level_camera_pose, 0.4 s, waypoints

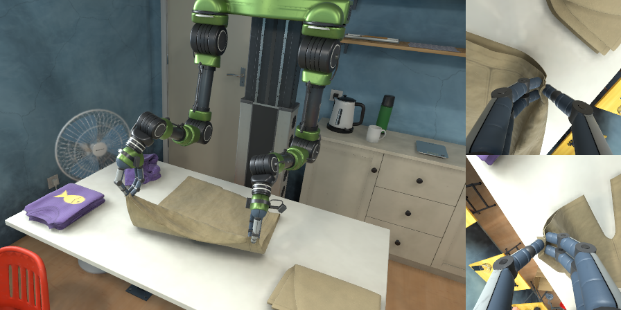R -307 614 972, -7 99 -15, 71 15 69, 0, tips 0 -7 145, 12 11 147, -12 8 147. L 118 693 865, -6 99 -14, -8 -15 -99, 0, tips 0 6 145, 12 -11 147, -12 -11 147. Base. Camera 798, 3 42 91, 100 -7 0
R423653493493599485571515569000t500500500i500500500m500500500 L530673466494599486492485401000t500500500i500500500m500500500 B500500500

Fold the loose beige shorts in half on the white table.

R425651498493599485570516569000t500525485i500478489m500477488 L530672468494599485492485402000t500475484i500522489m500523489
